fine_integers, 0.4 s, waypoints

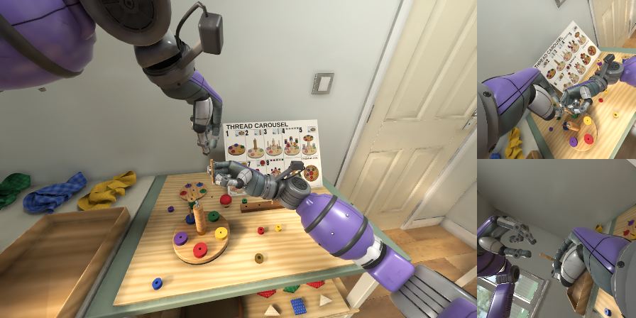R 496 6 260, -49 82 29, 86 50 5, 0, tips 18 38 106, 19 54 107, 7 44 64, -10 42 57. L 502 0 332, 0 0 -100, -90 43 0, 6, tips 15 -31 124, 15 -62 125, 6 -44 74, -10 -40 66. Base. Head -8 29. Camera 202 -13 460, 87 -13 -48, -15 -99 0
49634,593,26033,-6255,-11807,-9280,0,1786,3806,10605,1891,5434,10719,680,4426,6389,-982,4214,5703,50176,-32,33150,-16819,26491,-16,644,1476,-3126,12443,1535,-6178,12519,640,-4361,7408,-995,-4027,6591,0,0,0,-1477,5003

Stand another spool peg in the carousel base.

49628,610,26002,-6258,-11808,-9278,0,1807,4073,10430,1986,5160,10599,680,4434,6391,-980,4170,5680,50087,-66,29460,-16970,26477,80,674,1475,-3097,12391,1496,-6235,12526,636,-4349,7405,-994,-4027,6602,13,-14,1,-1478,5003
